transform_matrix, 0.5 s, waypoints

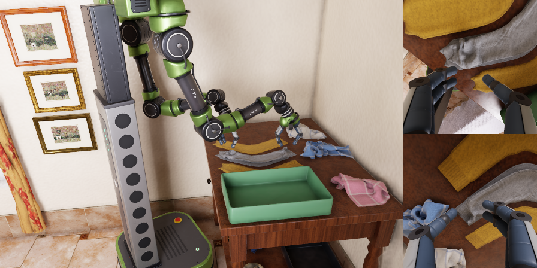R 604 -282 852, 0 0 -100, -84 54 0, 46, tips 0 -32 145, 12 31 146, -12 31 146. L 360 -131 853, 0 0 -100, 29 -96 0, 46, tips 0 32 145, 12 -31 146, -12 -30 146. Base. Camera -327 -1252 1542, 39 81 -43, 89 -46 -5
right matrix: -0.540 -0.842 -0.001 0.604 -0.842 0.540 -0.001 -0.282 0.001 0.000 -1.000 0.852; gripper: 0.046; thumb: 0.000 -0.032 0.145; index: 0.012 0.031 0.146; middle: -0.012 0.031 0.146
left matrix: 0.958 0.286 -0.002 0.360 0.286 -0.958 0.002 -0.131 -0.002 -0.003 -1.000 0.853; gripper: 0.046; thumb: 0.000 0.032 0.145; index: 0.012 -0.031 0.146; middle: -0.012 -0.030 0.146
base: 0.000 0.000 0.000

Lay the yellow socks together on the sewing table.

right matrix: -0.522 -0.853 -0.002 0.594 -0.853 0.522 0.001 -0.331 0.000 0.003 -1.000 0.831; gripper: 0.029; thumb: 0.000 -0.020 0.144; index: 0.012 0.022 0.145; middle: -0.012 0.020 0.145
left matrix: 0.961 0.275 0.003 0.333 0.275 -0.961 0.001 -0.173 0.003 0.000 -1.000 0.831; gripper: 0.026; thumb: 0.000 0.023 0.144; index: 0.012 -0.022 0.146; middle: -0.012 -0.022 0.146
